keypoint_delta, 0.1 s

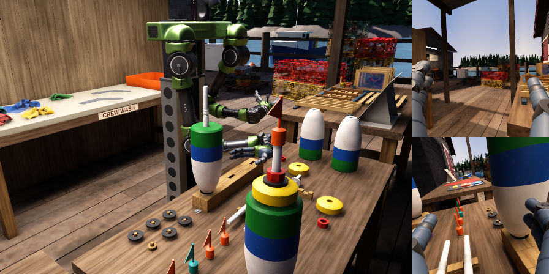R 153 515 1169, -75 -2 -66, -66 7 74, 120, tips 0 -69 146, 12 68 147, -12 67 147. L 377 414 1900, 21 -38 90, 98 12 -17, 126, tips 0 75 145, 12 -74 147, -12 -74 147. Base. Camera 726, 0 34 94, 100 1 0

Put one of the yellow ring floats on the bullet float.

R511519516582494492545503406t500504501i500497501m500497501 L500500500500500500500500500
